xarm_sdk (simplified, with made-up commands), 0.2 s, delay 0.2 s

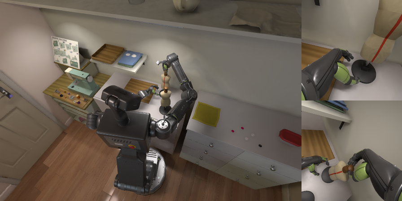R 621 -175 321, -1 -1 -100, 92 39 -1, 19, tips 15 30 124, 24 62 125, 6 65 126, -9 40 63, -21 40 57. L 598 -103 66, 25 -68 -69, -96 -26 -9, 66, tips 15 -6 125, 24 -87 125, 7 -87 125, -10 -40 66, -21 -39 60. Base. Camera -318 -268 1147, 58 16 -80, 17 -98 -7
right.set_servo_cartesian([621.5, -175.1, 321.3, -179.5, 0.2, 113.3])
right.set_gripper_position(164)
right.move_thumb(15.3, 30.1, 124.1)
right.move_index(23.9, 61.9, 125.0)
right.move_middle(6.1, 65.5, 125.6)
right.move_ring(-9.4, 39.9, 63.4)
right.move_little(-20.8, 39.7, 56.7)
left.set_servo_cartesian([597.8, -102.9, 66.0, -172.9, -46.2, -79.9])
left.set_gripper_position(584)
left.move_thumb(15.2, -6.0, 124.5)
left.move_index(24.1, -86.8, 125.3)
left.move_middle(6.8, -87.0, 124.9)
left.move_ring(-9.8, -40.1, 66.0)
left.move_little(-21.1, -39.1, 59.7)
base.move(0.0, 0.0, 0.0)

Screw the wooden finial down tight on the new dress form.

right.set_servo_cartesian([622.8, -173.1, 321.9, -179.7, 0.2, 63.4])
right.set_gripper_position(34)
right.move_thumb(16.9, 47.0, 118.8)
right.move_index(23.0, 56.2, 123.4)
right.move_middle(5.9, 55.1, 121.8)
right.move_ring(-9.9, 40.1, 59.4)
right.move_little(-20.9, 39.9, 53.8)
left.set_servo_cartesian([598.3, -102.1, 65.8, -172.9, -46.3, -79.9])
left.set_gripper_position(585)
left.move_index(24.0, -86.9, 125.3)
left.move_middle(6.8, -87.2, 125.0)
left.move_ring(-9.9, -40.2, 66.0)
left.move_little(-20.8, -39.0, 59.8)
